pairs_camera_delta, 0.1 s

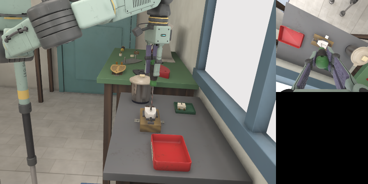R 55 -78 817, -6 94 34, -40 -34 85, 28. Base. Camera 1123, 6 -94 -35

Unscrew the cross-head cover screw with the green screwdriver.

position x=+0 y=-1 z=+0 rotation rx=-0.1 ry=+0.8 rz=+0.4 grip=-9 | base forward=+0 left=+0 turn_left=+0.0
